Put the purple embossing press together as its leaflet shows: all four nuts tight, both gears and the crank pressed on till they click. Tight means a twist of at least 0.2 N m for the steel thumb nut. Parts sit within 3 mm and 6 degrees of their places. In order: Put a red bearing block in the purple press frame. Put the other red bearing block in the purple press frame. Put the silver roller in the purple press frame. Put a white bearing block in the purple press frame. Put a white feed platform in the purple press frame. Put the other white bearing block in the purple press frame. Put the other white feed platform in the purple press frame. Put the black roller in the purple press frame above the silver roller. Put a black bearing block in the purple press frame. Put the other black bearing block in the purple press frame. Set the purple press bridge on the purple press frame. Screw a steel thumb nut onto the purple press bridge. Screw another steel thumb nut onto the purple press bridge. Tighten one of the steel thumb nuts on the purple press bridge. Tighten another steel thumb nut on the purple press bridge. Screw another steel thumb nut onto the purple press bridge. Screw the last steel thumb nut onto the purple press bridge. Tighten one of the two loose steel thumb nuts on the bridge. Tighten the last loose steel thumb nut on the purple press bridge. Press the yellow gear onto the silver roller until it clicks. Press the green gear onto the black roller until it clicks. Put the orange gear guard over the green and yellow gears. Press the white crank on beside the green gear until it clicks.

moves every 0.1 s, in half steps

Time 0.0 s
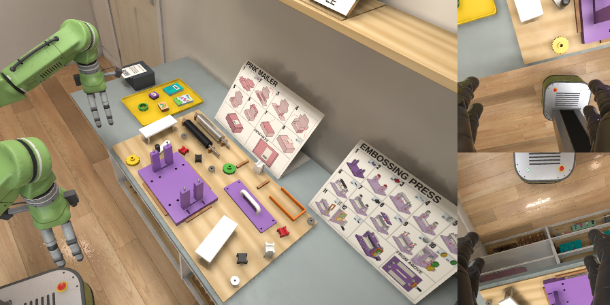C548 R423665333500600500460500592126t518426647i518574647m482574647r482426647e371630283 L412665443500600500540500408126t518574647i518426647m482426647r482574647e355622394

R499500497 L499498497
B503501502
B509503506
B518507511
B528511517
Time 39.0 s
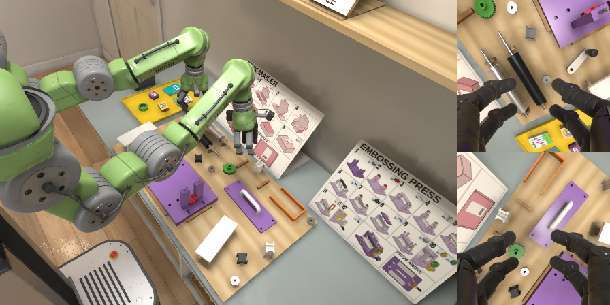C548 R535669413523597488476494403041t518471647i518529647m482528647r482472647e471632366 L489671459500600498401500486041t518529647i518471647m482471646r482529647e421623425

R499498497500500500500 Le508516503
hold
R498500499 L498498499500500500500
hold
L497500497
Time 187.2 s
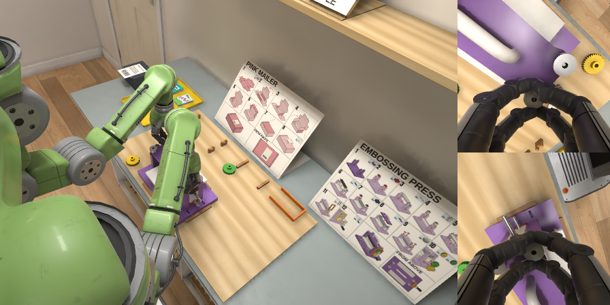C548 R487684382500600500404500473000t519497646i518506646m482505646r482498644e478644309 L468684428500600500403500524000t520500644i518494646m482499644r482506647e424643368

R499498497500606500500 L499498497500606500500r500455461e502494501
R499498497500606500500r500538467e502496501 L499498497500606500500
R499498497500604500500 L499498497500604500500e502496501
R499498497500606500500e503498499 L499498497500606500500t499470478i500546460
R499498497500606500500m500457463e500496500 L499498497500606500500e500502500
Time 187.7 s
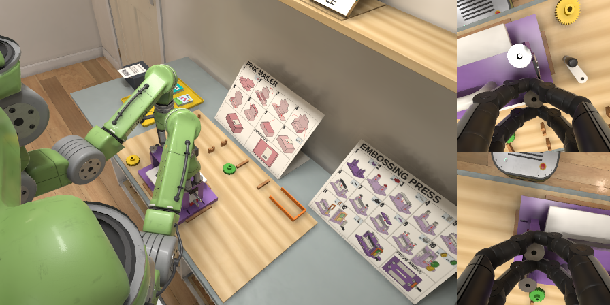C548 R487684382500600500431500572000t519497646i518506646m482505646r482499644e478644309 L468684427500600499475501597000t520500644i518492647m482500644r482508647e424643368

R499498497500606500500 L499498497500606500500e500496500
R499498497500604500500m500456462e502502501 L499498497500604500500t498474480
R499498497500606500500e500498500 L499498497501606498500e500500500
R499498497500606500500e500498500 L499498497501606498500e499496497
R499498497500606500500 L499498497502606501500t498475481
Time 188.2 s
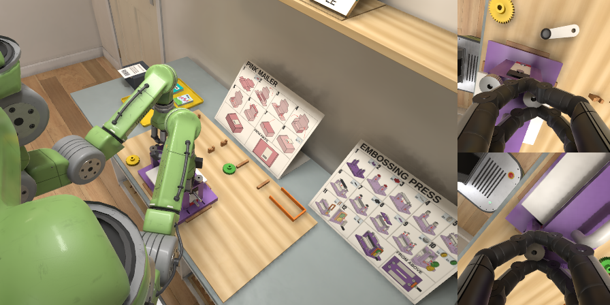C548 R487684382500600499521501598000t519497646i518506646m482505646r482500643e478644309 L468684427500600499566500575000t520496642i518491648m482500644r482508647e424642368

R499498497502606501500e502508501 L499498497502606501500i500548459
R501498498501604498500 L499498497500606500500
R499498497500582500500 L499498497500582500500
R501498498500542500500 L499498497500540500500i500549458
R501498498t500531478i500457465m500457465r500535471
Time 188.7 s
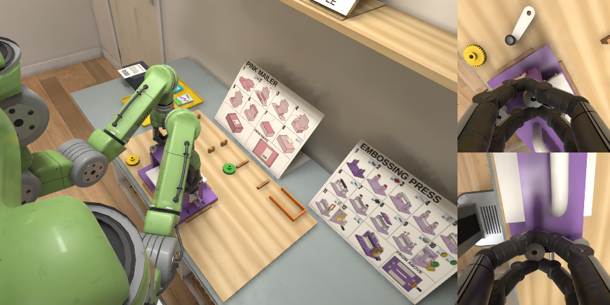C548 R487684382499600500583500556000t519497646i518506646m482507647r482500643e478646309 L468684427499600500600500509000t520496642i518490648m482500644r482508647e424646368

Rt500526483i500464474m500463473r500529479 Lt498480486i500544466m500534474r500459468
Rt500527481i500462471m500461470r500531477 L499498497500500500500t498483490i500539473m500529480r500464475
Rt499527482i500462472m500461471r500530478
Rt499524484i500465476m500464474r500527481 Lt498486492i500537476m500526483r500466478
R501498498500498500500t499522487i500468479m500467478r500524484 L501500498500498500500t499489493i500534478m500523485r500469480
R501498498500496500500t500509494i500483490m500481489r500510494 L501500498500496500500t499500499i500520488m500509494r500482490
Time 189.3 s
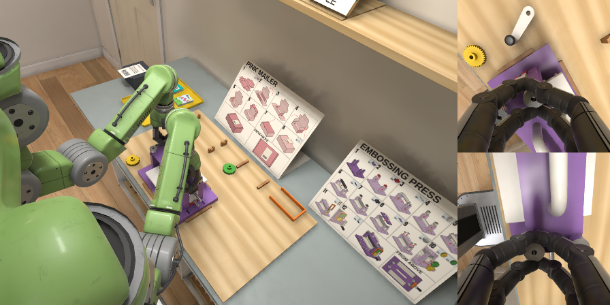C548 R487684382500600500582501557000t519496646i518506646m482508647r482499643e478646309 L468684427500600500600500509000t520496642i518489649m482499644r482508647e425646369

R501498498500472500500t500495499i500501498m500499497r500493501 L499498497500470500500t499513503i500503496m500492501r500499497
R499498497500432500500t500490500i500509500m500506499r500487503 L499498497500430500500t499517504i500496498m500487503r500506499
R499498497502406501500 L501498498500402500500
R497498497502396501500r500491503 L499498497500392500500t499508502m500491502
R500498496500394500500r500496502 L499498497503390499500m500496501
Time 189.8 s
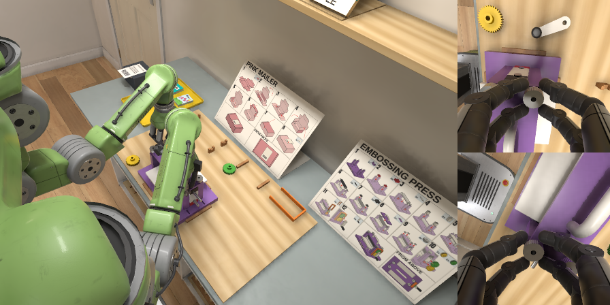C548 R487684382499600500525500597012t519486646i518514646m482513646r482486647e478644308 L468684427500600499567501574012t519514646i518486647m482486647r482514646e424642368

R500498496501396498500r500499500 L500500496502390501500m500499500
R499500497500396500500m500501500 L501498496500390500500e500492500
R501500498500396500500e499488502 L501498498500390500500e501500503
R501500498500394500500 L501498498500390500500e500502500
R499498497500396500500e501492498 L499498497500392500500e500502500
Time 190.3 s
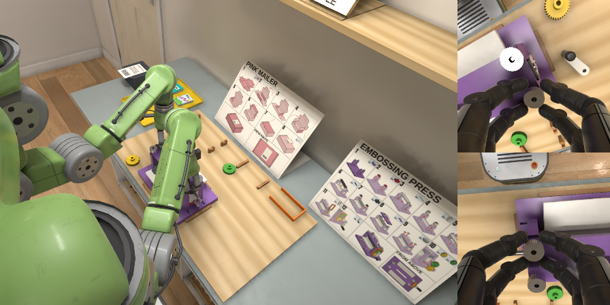C548 R487684382500600499434500575013t519486646i518515646m482514647r482486646e478640308 L468684427500600500472500596013t518514647i518486647m482486647r482514646e423640367

R499498497500394500500e500500500 L499498497500390500500e500502500
R499498497502396501500e501506503 L499500497500390500500e500502500
R499498497500396500500e500504500 L499498497500390500500e500500500
R501500496500396500500 L500498496500390500500e500502500
R501498498500396500500 L501498498500392500500
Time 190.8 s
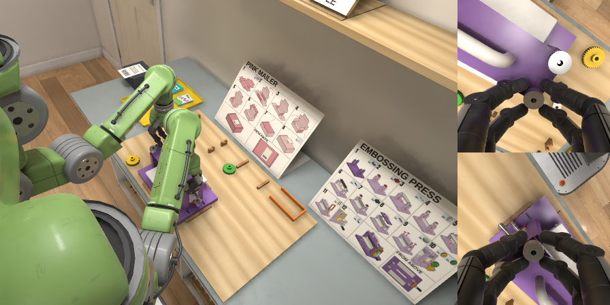C548 R487684382500600499400500497013t519486646i518515646m482514647r482486646e478639307 L467684427500600500407500536013t518515647i518486647m482486647r482514646e423641367

R499498497500394500500e500490500 L501498498500392500500e500496500
R499500497500394500500 L499498497500390500500e502504501
R499500497502396501500e500494500 L499498497500390500500e502504501
R499498497502396501500e501500498 L501498498500390500500e500498500
R500500496501394498500e500506500 L500500496500390500500e500500500
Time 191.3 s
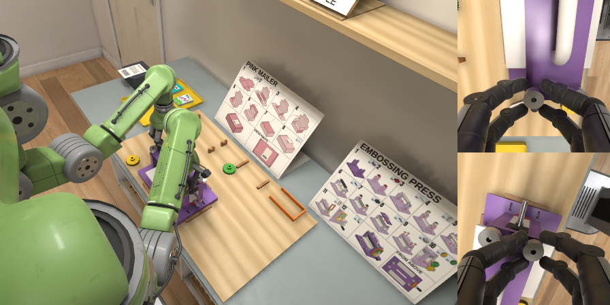C548 R487684382500600500454500411013t519486646i518515646m482514647r482486646e478637307 L468684427500600500427500432013t518515647i518486647m482486647r482514646e423640367

R501496496501394498500e500504500 L499498497502390501500e500502500
R499498497500394500500e500504500 L499498497500390500500e502502501
R499498497500396500500e501504503 L501496498500390500500e502500501
R499498497500396500500e501504503 L501498498500390500500e502500501
R501500498500394500500 L499498497500390500500e500502500
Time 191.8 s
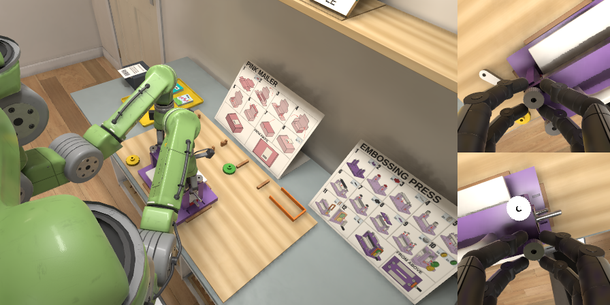C548 R487684382501600500548500412013t519486646i518515646m482514647r482486646e478638307 L468684427500600500520500402013t518515647i518486647m482486647r482514646e423640367

R501500498502394501500e501492498 L499498497500390500500e500502500
R500498496502396501500e501500496 L500498496502390501500e500498500
R500500496500396500500e501506498 L500500496502390501500e501496498
R501498498500394500500e501504503 L499498497500414500500e500498500
R501498498500394500500 L499498497500458500500
